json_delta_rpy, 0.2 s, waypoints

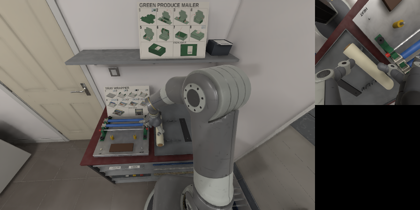R 456 233 138, 1 0 -100, 62 78 1, 60, tips 0 -47 173, 30 125 157, 0 36 163, -30 119 162. Base. Camera 22 165 816, 72 7 -69, 10 -99 0

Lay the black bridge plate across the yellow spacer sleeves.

{"arm": {"position": {"x": 19.4, "y": -42.2, "z": -0.1}, "rotation": {"roll": 0.0, "pitch": 0.0, "yaw": 7.5}, "grip": 0.35, "thumb": {"thumb_x": 0.0, "thumb_y": 6.0, "thumb_z": -8.0}, "index": {"index_x": 0.0, "index_y": -0.6, "index_z": -0.3}, "middle": {"middle_x": 0.0, "middle_y": 0.2, "middle_z": -0.3}, "ring": {"ring_x": 0.0, "ring_y": 4.6, "ring_z": -4.6}}}
